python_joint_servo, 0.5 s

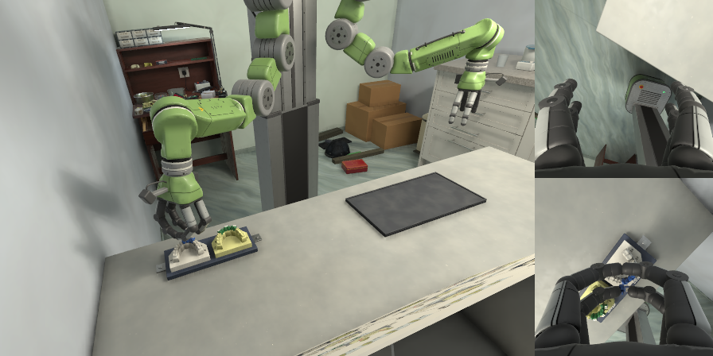R joints 62 -4 49 58 142 113 -125, 306 -632 78, 8 -18 -98, -90 -43 1, 0, tips 18 -8 130, 18 5 130, -18 13 130, -18 -13 131. L joints 30 -25 68 68 57 -145 131, 399 380 122, 0 0 -100, 23 -97 0, 126, tips 18 74 147, 18 -74 147, -18 -74 147, -18 74 147. Torso joints 821. Base. Camera 843 -742 504, -73 47 -50, 57 81 -7
right.servo_j([1.084, -0.071, 0.864, 1.020, 2.479, 1.968, -2.180])
right.gripper.move(0.000)
right.move_thumb(0.018, -0.008, 0.130)
right.move_index(0.018, 0.005, 0.130)
right.move_middle(-0.018, 0.013, 0.130)
right.move_ring(-0.018, -0.013, 0.131)
left.servo_j([0.522, -0.441, 1.189, 1.193, 1.003, -2.525, 2.283])
left.gripper.move(0.126)
left.move_thumb(0.018, 0.074, 0.147)
left.move_index(0.018, -0.074, 0.147)
left.move_middle(-0.018, -0.074, 0.147)
left.move_ring(-0.018, 0.074, 0.147)
torso.move(0.821)
base.move(0.000, 0.000, 0.000)

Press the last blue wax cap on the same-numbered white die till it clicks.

right.servo_j([1.139, 0.023, 0.788, 0.944, 2.542, 1.876, -2.229])
right.move_thumb(0.018, -0.007, 0.129)
right.move_index(0.018, 0.003, 0.129)
right.move_middle(-0.018, 0.009, 0.129)
right.move_ring(-0.018, -0.009, 0.129)
left.servo_j([0.521, -0.441, 1.189, 1.194, 1.002, -2.524, 2.284])
